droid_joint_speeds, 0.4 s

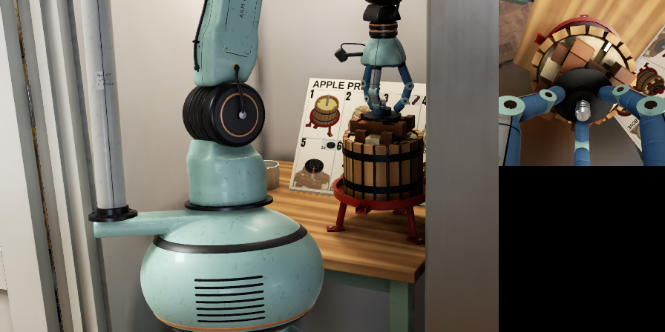R joints 58 6 114 10 56 -35, 208 -332 1000, -1 1 -100, 88 -47 -2, 45, tips 0 -30 147, 26 15 147, -26 15 147. Torso joints 218. Base. Camera -1533 -68 1423, 95 2 -30, 0 -100 -6

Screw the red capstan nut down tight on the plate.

[-0.01, -0.08, -0.08, -0.02, 0.16, -0.07, 0.66, 0.000, -0.004, 0.000, 0.004, 0.003, 0.000, -0.004, 0.002, 0.000, 0.000, 0.000, 0.000, 0.000]
